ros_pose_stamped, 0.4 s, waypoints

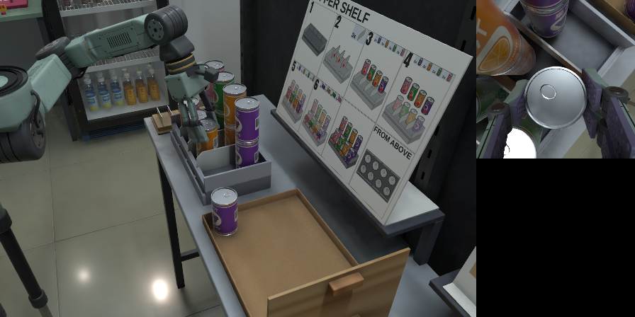R 619 33 130, 21 -27 -94, -79 -62 0, 51. Base. Camera 385 -776 655, 29 75 -59, 93 -37 -1
pose: {position: {x: 0.6188, y: 0.0332, z: 0.1301}, orientation: {x: 0.886, y: -0.430, z: 0.156, w: 0.076}}
gripper: {position: 0.0514}
base: {forward: 0.0000, left: 0.0000, turn_left: 0.000}

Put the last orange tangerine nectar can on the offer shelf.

pose: {position: {x: 0.6192, y: 0.0325, z: 0.1189}, orientation: {x: 0.887, y: -0.429, z: 0.155, w: 0.076}}
gripper: {position: 0.0418}
